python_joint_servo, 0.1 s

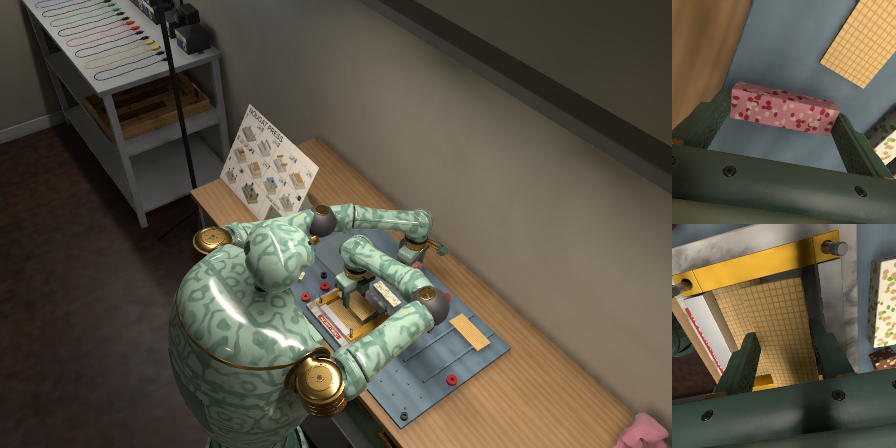R joints 107 4 -104 99 123 -90 31, 397 47 941, 0 0 -100, 100 -1 0, 49. L joints 93 -2 -94 33 121 -100 -9, 633 60 898, -1 0 -100, -97 -25 0, 97. Torso joints 299. Base. Camera -317 -775 2354, 43 55 -71, 80 -59 2
right.servo_j([1.876, 0.065, -1.815, 1.736, 2.146, -1.573, 0.539])
right.gripper.move(0.049)
left.servo_j([1.618, -0.038, -1.642, 0.574, 2.108, -1.744, -0.163])
left.gripper.move(0.097)
torso.move(0.299)
base.move(0.000, 0.000, 0.000)

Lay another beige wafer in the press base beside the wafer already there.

right.servo_j([1.851, 0.063, -1.829, 1.734, 2.113, -1.557, 0.540])
right.gripper.move(0.048)
left.servo_j([1.617, -0.038, -1.642, 0.573, 2.107, -1.744, -0.164])
left.gripper.move(0.095)
